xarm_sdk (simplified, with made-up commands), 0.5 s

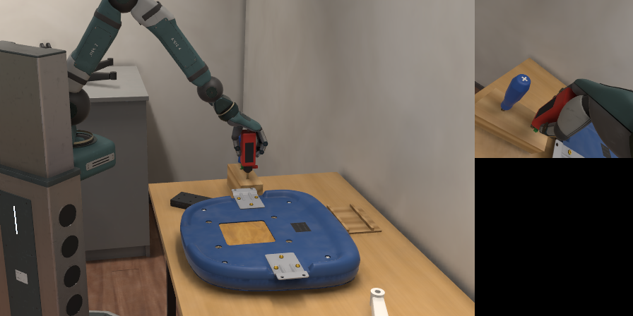R 415 -377 159, 6 0 -100, 61 -79 4, 37, tips 15 20 125, 21 71 125, 4 72 125. Base. Camera -1139 -1267 787, 81 48 -34, 52 -85 3
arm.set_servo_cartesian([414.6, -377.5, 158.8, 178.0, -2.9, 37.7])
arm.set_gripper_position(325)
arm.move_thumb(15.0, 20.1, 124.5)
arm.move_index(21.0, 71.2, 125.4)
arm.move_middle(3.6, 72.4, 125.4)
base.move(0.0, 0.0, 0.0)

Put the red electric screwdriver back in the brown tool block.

arm.set_servo_cartesian([414.4, -377.2, 159.7, 178.2, -3.0, 37.8])
arm.set_gripper_position(711)
arm.move_thumb(15.0, -1.2, 124.1)
arm.move_index(21.1, 94.0, 125.0)
arm.move_middle(3.6, 94.1, 125.0)
